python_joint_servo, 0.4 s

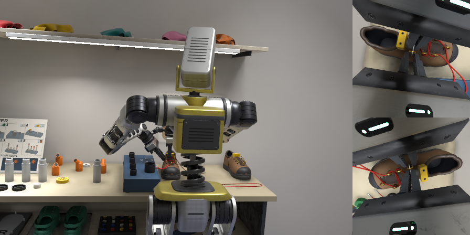R joints 63 2 -67 70 47 -95 -25, 512 21 109, 17 -2 -98, 98 -11 18, 4. L joints 45 24 -45 77 78 -73 -70, 519 53 94, 6 -65 -76, -98 11 -18, 13. Torso joints 455. Base. Camera -1253 268 554, 98 -15 -13, -15 -99 6
right.servo_j([1.091, 0.030, -1.164, 1.226, 0.818, -1.666, -0.433])
right.gripper.move(0.004)
left.servo_j([0.787, 0.423, -0.780, 1.346, 1.357, -1.280, -1.217])
left.gripper.move(0.013)
torso.move(0.455)
base.move(0.000, 0.000, 0.000)

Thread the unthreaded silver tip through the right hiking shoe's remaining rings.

right.servo_j([1.088, 0.028, -1.164, 1.222, 0.818, -1.655, -0.435])
right.gripper.move(0.000)
left.servo_j([0.787, 0.421, -0.782, 1.351, 1.356, -1.279, -1.211])
left.gripper.move(0.000)
